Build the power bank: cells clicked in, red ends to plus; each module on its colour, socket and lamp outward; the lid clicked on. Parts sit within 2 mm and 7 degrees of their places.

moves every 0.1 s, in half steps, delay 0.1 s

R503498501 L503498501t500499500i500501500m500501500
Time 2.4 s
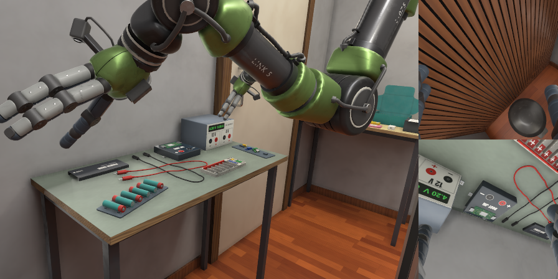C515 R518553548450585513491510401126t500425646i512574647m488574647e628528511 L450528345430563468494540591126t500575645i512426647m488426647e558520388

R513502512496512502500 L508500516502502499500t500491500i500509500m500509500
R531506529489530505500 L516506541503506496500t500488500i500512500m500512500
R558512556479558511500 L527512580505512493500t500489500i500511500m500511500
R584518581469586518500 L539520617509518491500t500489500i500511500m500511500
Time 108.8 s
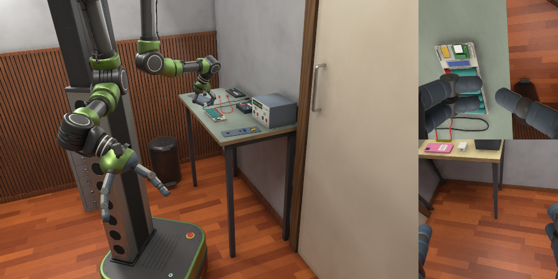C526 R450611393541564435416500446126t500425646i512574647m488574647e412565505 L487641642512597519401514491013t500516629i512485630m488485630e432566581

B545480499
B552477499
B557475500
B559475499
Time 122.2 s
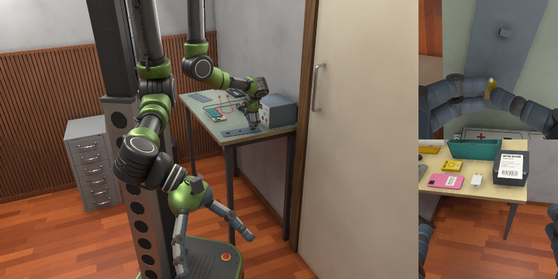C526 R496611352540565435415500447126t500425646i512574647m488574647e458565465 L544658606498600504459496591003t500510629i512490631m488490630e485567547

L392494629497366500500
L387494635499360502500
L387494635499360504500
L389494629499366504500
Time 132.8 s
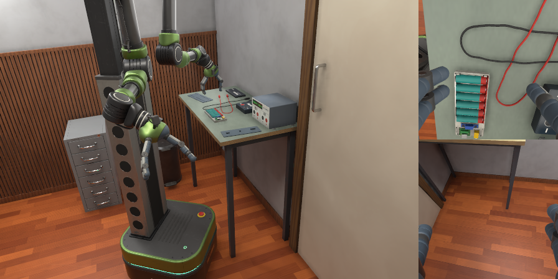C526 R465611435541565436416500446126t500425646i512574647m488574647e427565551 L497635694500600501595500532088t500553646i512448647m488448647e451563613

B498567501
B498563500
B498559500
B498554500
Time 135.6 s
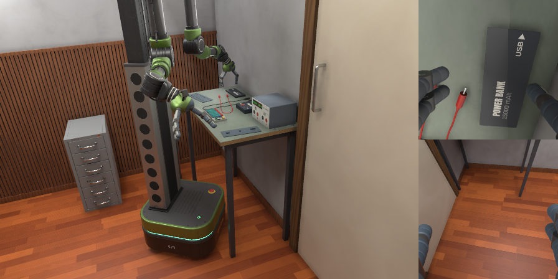C526 R481611494541564435416500446126t500425646i512574647m488574647e442565606 L529648774500600500595501532088t500553646i512448647m488448647e476567694

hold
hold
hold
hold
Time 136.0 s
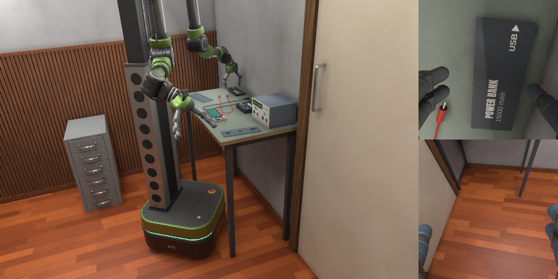C526 R481611494541564435416500446126t500425646i512574647m488574647e442565606 L533651779500600500595500531088t500553646i512448647m488448647e480567701

hold
L485502505499518504500
L471506509499536510500
L461506514498550514500
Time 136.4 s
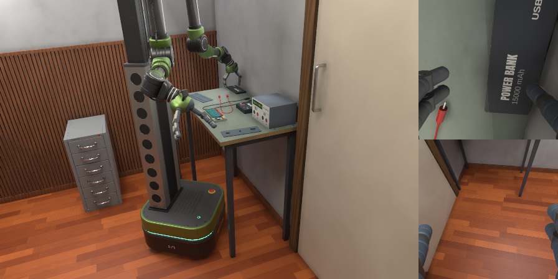C526 R481611494541565435416500446126t500425646i512574647m488574647e442565606 L533651779499600500595501530088t500553646i512448647m488448647e480567701

L462506512498552514500
L472504510498538509500
hold
L493500502499508501500
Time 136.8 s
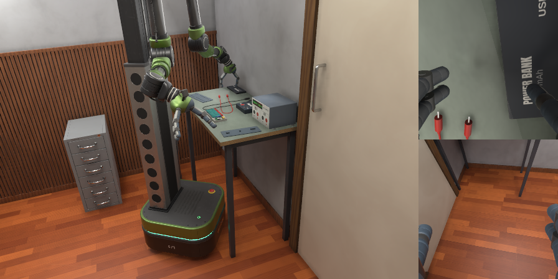C526 R481611494541564435416500446126t500425646i512574647m488574647e442565606 L527652781492600500600508505088t500553646i512448647m488448647e481566706

hold
hold
hold
L497504516
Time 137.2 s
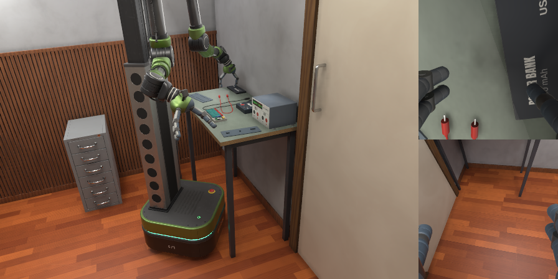C526 R481611494541565435416500446126t500425646i512574647m488574647e442565606 L526652781492600500600508501088t500553646i512448647m488448647e481566707

L496510529
L495520536
L496526529500500503500
L497528519
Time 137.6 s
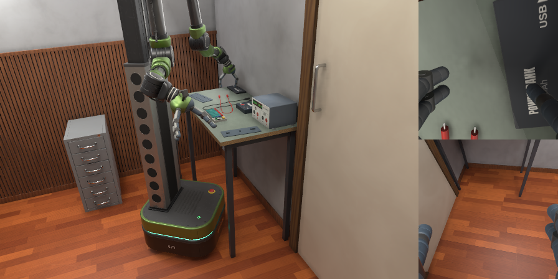C526 R481611494541565435416500446126t500425646i512574647m488574647e442565606 L526655785492600500600508501088t500553646i512448647m488448647e483565710

L498522509
L492514500500500500500
L484508494
L478506491
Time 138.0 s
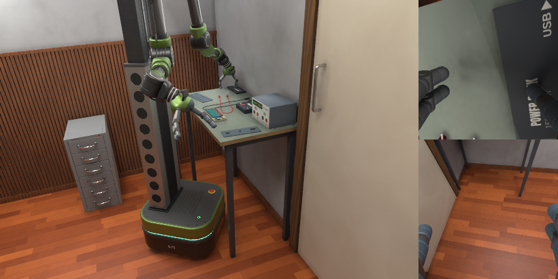C526 R481611493541565435416500446126t500425646i512574647m488574647e442565606 L526657787491600500600509501089t500554645i512448647m488448647e484564714

L474506490t500498500
L472506489
L472506489t500495501
L471504487t500495501
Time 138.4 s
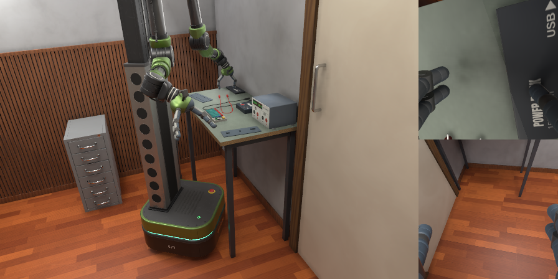C526 R481611494541565435416500446126t500425646i512574647m488574647e442565606 L522657786492600500600508501091t500556645i512448647m488448647e483565712

L471504487t500494501
L471504487t500494501
L472506489t500494501
L472506489
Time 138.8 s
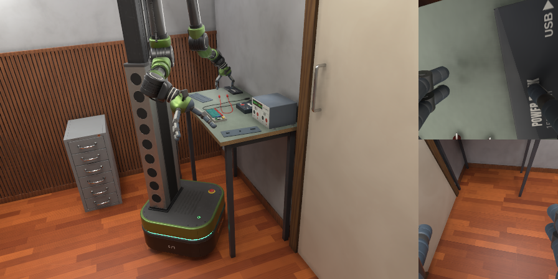C526 R481611493541565435416500446126t500425646i512574647m488574647e442565606 L519657785492600500600508501089t500555645i512448647m488448647e481565710

L472506489
L472506489t500494501
L475502489
L481486491
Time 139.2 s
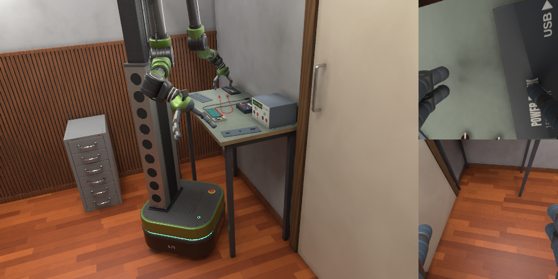C526 R481611493541565435416500446126t500425646i512574647m488574647e442565606 L515657784492600500600508501088t500553646i512448647m488448647e480566708

L490470496500498503500t500495500
L508462515501488499500t500499500
L526462531501478496500t500503499
L541472547501466490500t500504500
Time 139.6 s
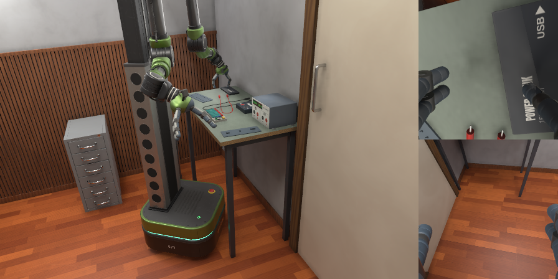C526 R481611494541564435416500446126t500425646i512574647m488574647e442565606 L514654783492600500600508503083t500549646i512448647m488448647e479566705

L548480554502462489500t500504500
L547486555502462489500t500502500
L542488549501466490500
L529492534501476493500
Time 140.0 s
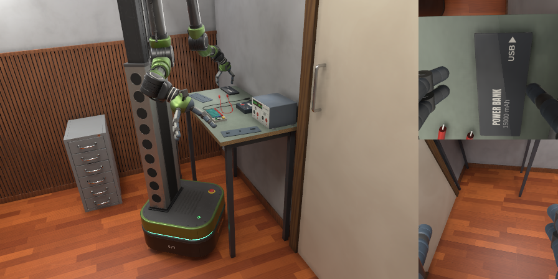C526 R481611494541565435416500446126t500425646i512574647m488574647e442565606 L521650792497600500597503524088t500553646i512448647m488448647e481565710

hold
hold
hold
hold
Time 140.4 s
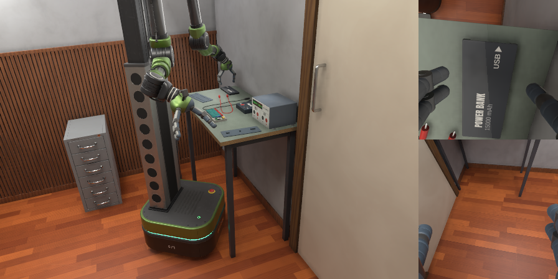C526 R481611494541564435416500446126t500425646i512574647m488574647e442565606 L524650795500600500595500531088t500553646i512448647m488448647e482564713

L505508483
L508516467
L514526448
L515532441501500499500
L514538445
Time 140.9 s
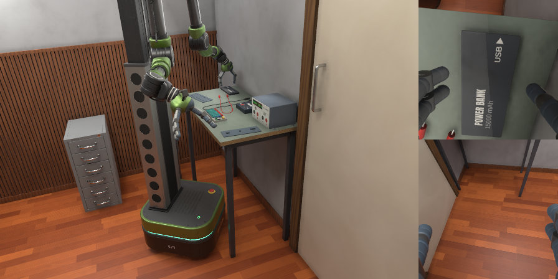C526 R481611494541564435416500446126t500425646i512574647m488574647e442565606 L525651793500600500595500531088t500553646i512448647m488448647e482565710

L510542456
L506540473
L502536486
L501524496
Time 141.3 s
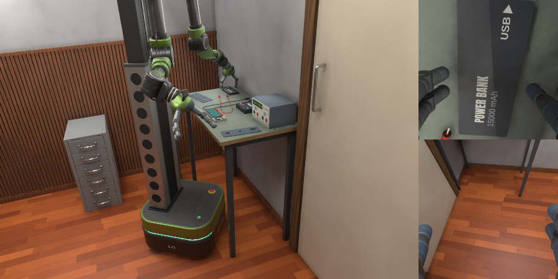C526 R481611493541565435416500446126t500425646i512574647m488574647e442565606 L528657785500600500595500531088t500553646i512448647m488448647e481566706

hold
hold
hold
hold
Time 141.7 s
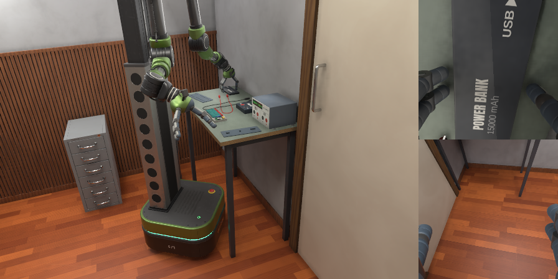C526 R481611494541565435416500446126t500425646i512574647m488574647e442565606 L528661784500600500595500531088t500553646i512448647m488448647e481566707

Lt500492500i500508500m500508500
Lt500499500i500501500m500501500
Lt500494500i500505500m500505500
Lt500489499i500509500m500509500
Lt500485499i500512500m500512500
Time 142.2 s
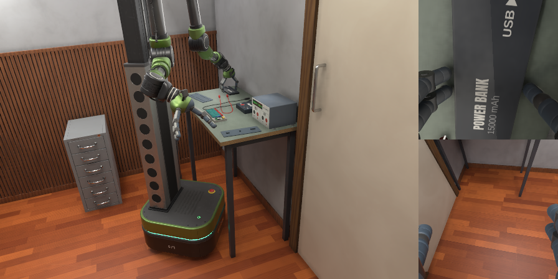C526 R481611494541565435416500446126t500425646i512574647m488574647e442565606 L528661784500600500595500531081t500549646i512451647m488451647e481566707

Lt500486499i500513500m500512500
Lt500487499i500513499m500514499
Li500513499
Lt500487499
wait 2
L498478496501504499500
L498458487501512499500
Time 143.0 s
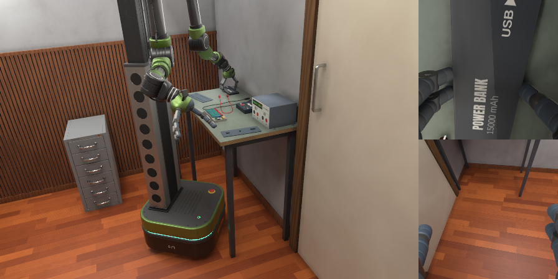C526 R481611494541565435416500446126t500425646i512574647m488574647e442565606 L528661784500600500595500531071t500543645i512455647m488455647e481566707

L498450460504534498500
L496456427507560498500
L495466388512590495500
L496470360518614495500
